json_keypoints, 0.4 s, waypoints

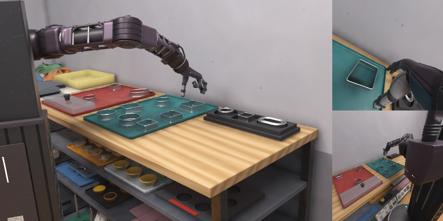R 87 -680 89, 1 -1 -100, 16 -99 1, 75, tips 12 -5 105, 20 83 106, 5 83 105, -8 34 55, -19 34 49. Base. Camera -1202 -266 428, 93 -22 -29, -24 -97 -5
{"arm": {"points": [85.7, -678.8, 208.6, 79.3, -633.2, 88.0, 94.4, -727.0, 89.1], "thumb": [12.2, -4.5, 104.5], "index": [20.1, 82.9, 105.5], "middle": [5.0, 83.4, 105.5], "ring": [-8.3, 34.2, 55.1], "little": [-18.5, 33.6, 49.1]}, "base": [0.0, 0.0, 0.000]}

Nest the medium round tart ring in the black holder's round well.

{"arm": {"points": [204.7, -580.5, 208.2, 179.0, -542.0, 87.6, 234.8, -619.4, 88.8], "thumb": [12.5, -5.2, 104.3], "index": [20.1, 83.1, 105.5], "middle": [4.9, 83.3, 105.5], "ring": [-8.3, 33.4, 55.6], "little": [-17.5, 32.6, 50.1]}}
